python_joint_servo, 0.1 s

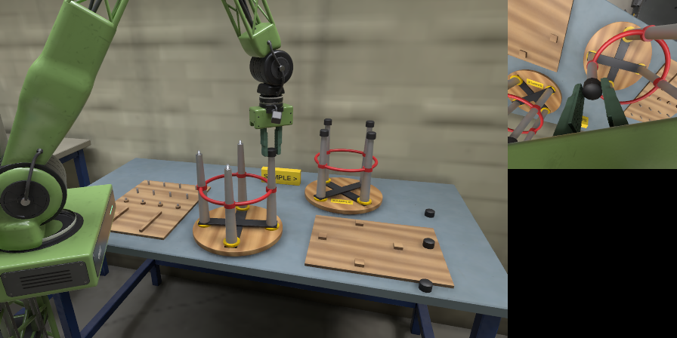R joints -13 26 128 0 26 -84, 631 137 249, 0 0 -100, -99 -14 0, 29. Torso joints 655. Base. Camera 361 -764 584, 22 90 -37, 97 -24 -2
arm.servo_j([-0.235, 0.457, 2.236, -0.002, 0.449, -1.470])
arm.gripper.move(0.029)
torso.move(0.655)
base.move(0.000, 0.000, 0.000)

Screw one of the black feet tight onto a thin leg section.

arm.servo_j([-0.235, 0.457, 2.236, -0.001, 0.449, -1.121])
arm.gripper.move(0.023)
